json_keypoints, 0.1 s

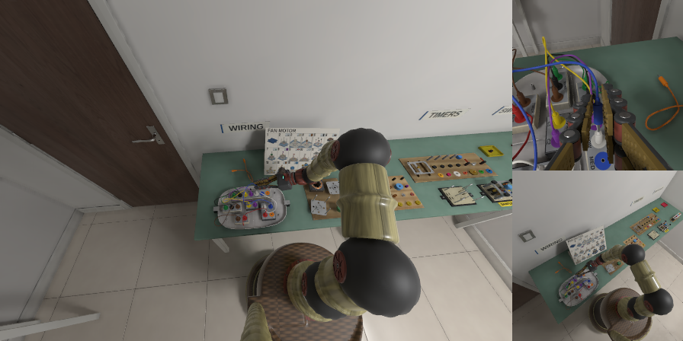R 486 165 137, 10 87 -48, 99 -11 0, 11. Base. Camera 49 189 934, 55 -2 -83, -3 -100 0
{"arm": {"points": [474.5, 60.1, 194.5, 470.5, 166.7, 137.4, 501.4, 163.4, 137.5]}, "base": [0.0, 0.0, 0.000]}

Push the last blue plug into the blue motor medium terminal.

{"arm": {"points": [475.1, 55.1, 164.1, 472.8, 162.0, 107.8, 502.0, 158.7, 108.0]}, "base": [0.0, 0.1, 0.000]}
